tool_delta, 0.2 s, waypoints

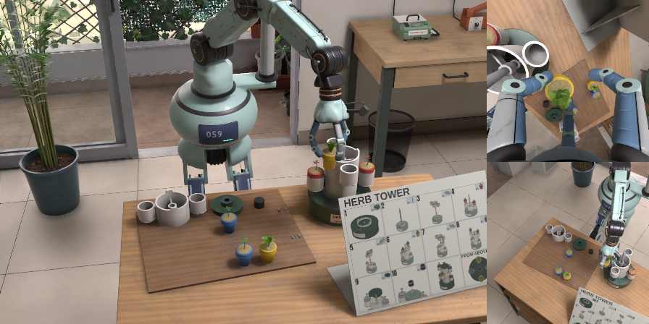R 225 863 1462, 5 97 -25, -73 -13 -67, 60, tips 0 -35 148, 38 23 146, -29 18 148. Base. Camera 1142, -1 52 85, 100 2 0

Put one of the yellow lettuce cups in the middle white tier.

R519459501502502493485t500503499i500500500m502497499 B500500500
